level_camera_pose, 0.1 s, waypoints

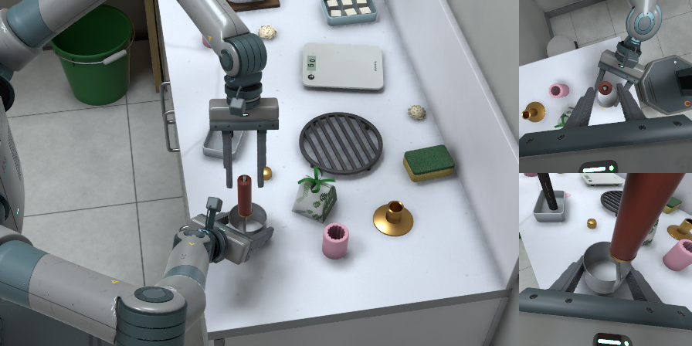R -11 1470 1126, 42 58 70, 86 0 -52, 79. L -21 1290 1098, 1 94 -35, -100 0 -3, 49. Camera 1495, 0 76 65, 100 -1 0
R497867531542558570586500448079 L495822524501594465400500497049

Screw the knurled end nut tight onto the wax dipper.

R497867532543558570585500448069 L498819539501596472400502502049
